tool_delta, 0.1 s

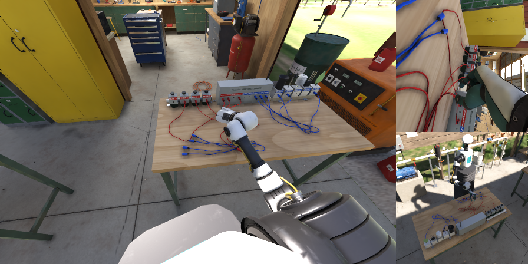R 154 535 568, 28 67 69, -93 0 38, 10, tips 15 29 124, 15 64 125, 7 44 74, -10 41 66, -21 39 59. Base. Head -22 48. Camera 635, 0 75 66, 100 0 0

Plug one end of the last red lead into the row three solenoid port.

R516485489523501521500t501500500i500500500m500500500r500500499l499500499 B500500500
